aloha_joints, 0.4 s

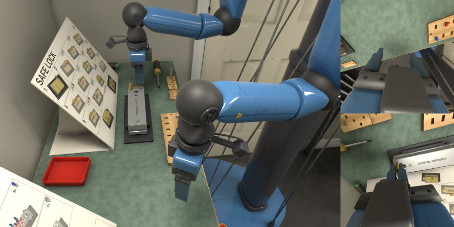R joints -11 0 105 0 -105 -167, 424 -148 103, 0 0 -100, 4 100 0, 11. L joints 16 -15 121 0 -107 -45, 330 285 114, 0 0 -100, -49 -87 0, 75. Torso joints 828. Base. Camera 419 570 575, -11 -74 -67, -99 13 2
[0.275, -0.255, 2.116, 0.003, -1.859, -0.789, 0.80, -0.197, -0.005, 1.841, -0.002, -1.837, -2.910, 0.12, 0.828, 0.000, 0.000, 0.000]

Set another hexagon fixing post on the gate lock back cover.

[0.275, -0.255, 2.117, 0.003, -1.859, -0.789, 0.80, -0.196, -0.006, 1.836, -0.002, -1.831, -2.908, 0.00, 0.828, 0.000, 0.000, 0.000]
